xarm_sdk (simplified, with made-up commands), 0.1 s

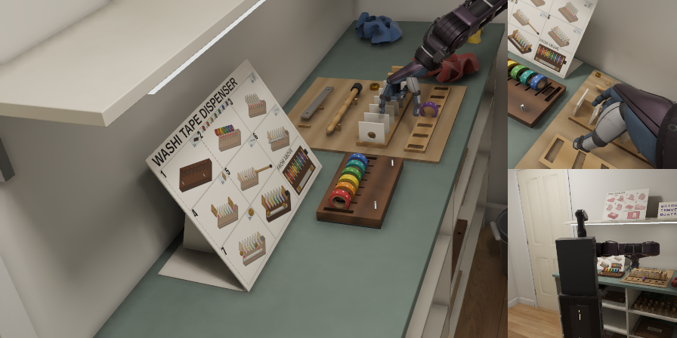R 410 -317 90, 10 32 -94, 96 -29 1, 43, tips 13 2 105, 13 77 106, 5 36 62, -8 34 55, -18 33 50. Base. Camera 488 992 785, 18 -83 -53, -98 -12 -14
arm.set_servo_cartesian([409.7, -317.3, 90.2, 179.5, -19.7, 73.5])
arm.set_gripper_position(452)
arm.move_thumb(12.8, 1.5, 104.7)
arm.move_index(12.9, 77.5, 105.5)
arm.move_middle(5.4, 36.4, 62.3)
arm.move_ring(-8.4, 33.9, 55.1)
arm.move_little(-18.0, 33.1, 49.7)
base.move(0.0, 0.0, 0.0)

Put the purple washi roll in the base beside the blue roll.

arm.set_servo_cartesian([379.8, -358.2, 91.0, 179.6, -19.0, 73.2])
arm.set_gripper_position(450)
arm.move_thumb(12.8, 1.8, 104.8)
arm.move_index(13.0, 78.1, 105.5)
arm.move_middle(5.4, 36.6, 61.7)
arm.move_ring(-8.4, 33.9, 55.7)
arm.move_little(-17.9, 33.1, 49.7)
